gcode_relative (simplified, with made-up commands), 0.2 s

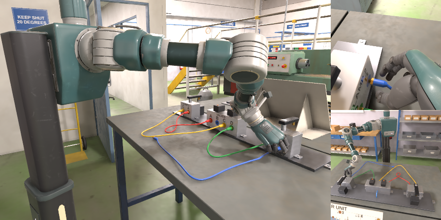R 551 -495 54, 54 -11 -83, -43 -89 -16, 28, tips 15 25 124, 24 68 126, 6 68 125, -10 40 66, -21 39 59. Base. Camera -296 -661 415, 73 63 -26, 65 -76 -2

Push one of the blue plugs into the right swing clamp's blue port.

G91 G1 X-1.4 Y1.5 Z-0.8 A-4.6 B-5.7 C-2.2 S28.0
